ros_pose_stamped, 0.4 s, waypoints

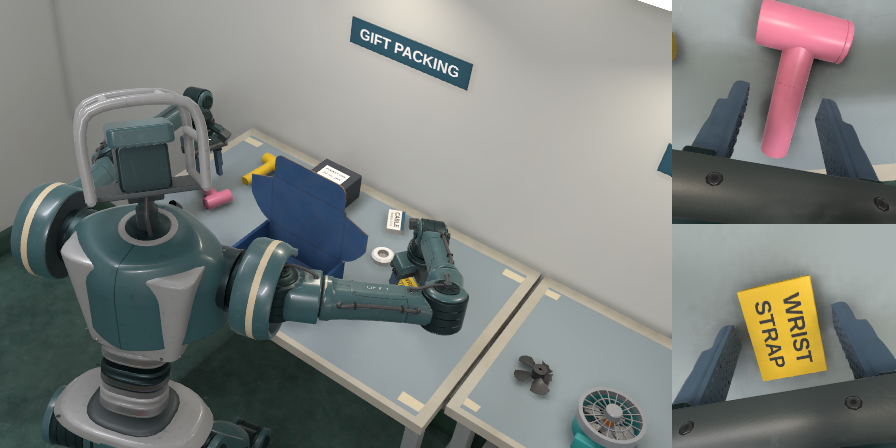R 462 -430 18, 18 15 -97, 63 -78 0, 70. L 623 152 64, -12 -18 -98, -81 59 -1, 52. Base. Camera -875 -527 1312, 74 16 -65, 28 -96 9
right_pose: {position: {x: 0.4625, y: -0.4299, z: 0.0180}, orientation: {x: -0.936, y: -0.331, z: -0.109, w: 0.040}}
right_gripper: {position: 0.0700}
left_pose: {position: {x: 0.6226, y: 0.1520, z: 0.0643}, orientation: {x: 0.452, y: -0.885, z: 0.052, w: 0.094}}
left_gripper: {position: 0.0517}
base: {forward: 0.0000, left: 0.0000, turn_left: 0.000}

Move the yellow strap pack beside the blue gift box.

right_pose: {position: {x: 0.4626, y: -0.4294, z: 0.0152}, orientation: {x: -0.936, y: -0.331, z: -0.110, w: 0.040}}
left_pose: {position: {x: 0.6224, y: 0.1520, z: 0.0645}, orientation: {x: 0.452, y: -0.885, z: 0.052, w: 0.094}}
base: {forward: -0.0002, left: -0.0001, turn_left: 0.000}
